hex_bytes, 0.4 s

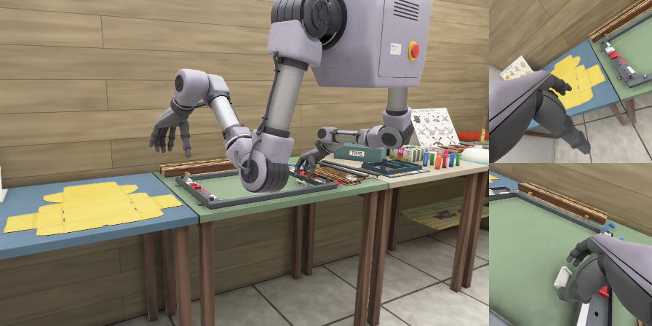R 266 417 1592, -29 94 -19, -55 0 83, 52, tips 15 13 124, 24 81 126, 5 81 125, -11 40 66, -27 37 60. L -201 206 1069, 0 100 0, 67 0 -74, 96, tips 15 12 123, 26 -105 124, 5 -106 125, -16 -106 122, -40 -102 103. Base. Camera 462, 0 22 98, 100 0 0

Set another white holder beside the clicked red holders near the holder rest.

7CC8019047FC80C7F7745800800800800800800800800800800800800800800800800800800800800800000800800800800800800800800800800800800800800800800800800
